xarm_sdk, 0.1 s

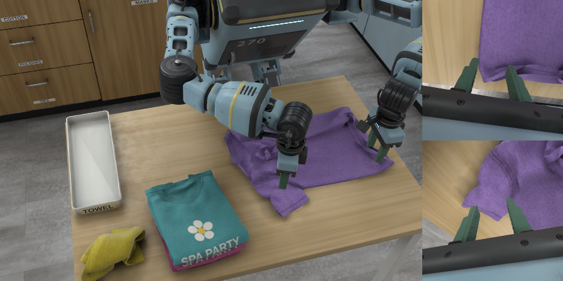R 607 -111 868, 0 1 -100, -91 41 0, 46. L 577 170 860, 0 0 -100, -100 6 0, 46. Base. Camera 1263 -479 1828, -64 17 -75, 24 97 1
right.set_servo_cartesian([607.2, -111.2, 867.6, 179.8, 0.3, -114.4])
right.set_gripper_position(352)
left.set_servo_cartesian([576.9, 170.0, 860.0, 179.9, -0.3, -93.5])
left.set_gripper_position(352)
base.move(0.0, 0.0, 0.0)

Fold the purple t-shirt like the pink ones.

right.set_servo_cartesian([614.8, -104.8, 862.6, 180.3, 0.4, -105.9])
left.set_servo_cartesian([579.1, 174.6, 856.0, 179.9, -0.3, -94.0])
base.move(-0.3, 0.2, 0.0)
